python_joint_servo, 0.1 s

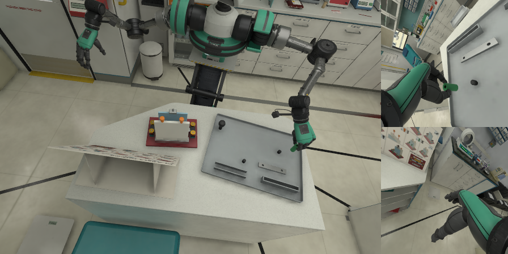R joints 4 59 41 110 60 -99 7, 399 -521 222, -1 0 -100, 98 -20 -1, 96, tips 15 -12 123, 21 106 124, 4 106 125, -13 107 122, -28 104 102. L joints 91 86 -96 108 45 -67 49, 480 505 88, -8 30 -95, -93 -37 -4, 7, tips 15 -30 124, 15 -61 126, 7 -44 67, -10 -41 59, -21 -40 53. Torso joints 288. Base. Camera 1054 84 868, -55 -9 -83, -27 96 8
right.servo_j([0.071, 1.035, 0.718, 1.927, 1.051, -1.720, 0.124])
right.gripper.move(0.096)
right.move_thumb(0.015, -0.012, 0.123)
right.move_index(0.021, 0.106, 0.124)
right.move_middle(0.004, 0.106, 0.125)
right.move_ring(-0.013, 0.107, 0.122)
right.move_little(-0.028, 0.104, 0.102)
left.servo_j([1.594, 1.510, -1.667, 1.879, 0.788, -1.162, 0.859])
left.gripper.move(0.007)
left.move_thumb(0.015, -0.030, 0.124)
left.move_index(0.015, -0.061, 0.126)
left.move_middle(0.007, -0.044, 0.067)
left.move_ring(-0.010, -0.041, 0.059)
left.move_little(-0.021, -0.040, 0.053)
torso.move(0.288)
base.move(0.000, 0.000, 0.000)

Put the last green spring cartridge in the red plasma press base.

left.servo_j([1.648, 1.457, -1.650, 1.986, 0.796, -1.300, 0.890])
left.gripper.move(0.000)
left.move_thumb(0.016, -0.040, 0.122)
left.move_index(0.017, -0.052, 0.122)
left.move_middle(0.007, -0.044, 0.065)
left.move_ring(-0.010, -0.042, 0.057)
left.move_little(-0.021, -0.040, 0.052)
